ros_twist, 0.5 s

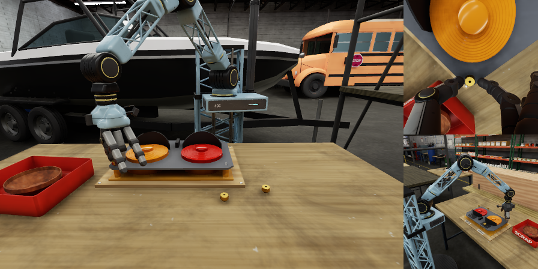R 635 -482 70, 1 0 -100, 77 64 1, 29, tips 0 -27 176, 30 124 157, 0 25 178, -30 124 157. Base. Camera 1263 -263 341, -95 10 -31, 11 99 -1

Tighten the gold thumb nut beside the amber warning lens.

twist: {linear: {x: 0.001, y: 0.000, z: -0.007}, angular: {x: 0.00, y: 0.00, z: -0.03}}
gripper: {position: 0.021}
thumb: {thumb_x: 0.000, thumb_y: 0.008, thumb_z: 0.000}
index: {index_x: 0.000, index_y: 0.000, index_z: 0.000}
middle: {middle_x: 0.000, middle_y: -0.009, middle_z: 0.000}
ring: {ring_x: 0.000, ring_y: 0.000, ring_z: 0.000}
cmd_vel: {linear: {x: 0.000, y: 0.000}, angular: {z: 0.000}}
